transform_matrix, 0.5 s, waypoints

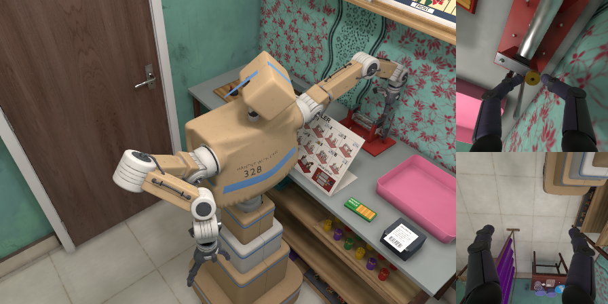R 274 -383 229, 0 0 -100, 0 100 0, 126, tips 0 -74 146, 0 74 147. L 87 796 163, 1 -1 -100, -50 87 -1, 29, tips 0 23 146, 0 -22 146. Base. Camera 813 -694 1345, -58 43 -69, 60 80 -2
right matrix: -1.000 0.000 -0.002 0.274 0.000 1.000 0.000 -0.383 0.002 0.000 -1.000 0.229; gripper: 0.126; thumb: 0.000 -0.074 0.146; index: 0.000 0.074 0.147
left matrix: -0.866 -0.500 0.007 0.087 -0.500 0.866 -0.008 0.796 -0.002 -0.010 -1.000 0.163; gripper: 0.029; thumb: 0.000 0.023 0.146; index: 0.000 -0.022 0.146
base: 0.000 0.000 0.000

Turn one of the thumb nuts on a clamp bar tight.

left matrix: -0.399 -0.917 0.010 0.087 -0.917 0.399 -0.004 0.795 0.000 -0.011 -1.000 0.162; gripper: 0.031; thumb: 0.000 0.024 0.146; index: 0.000 -0.023 0.146
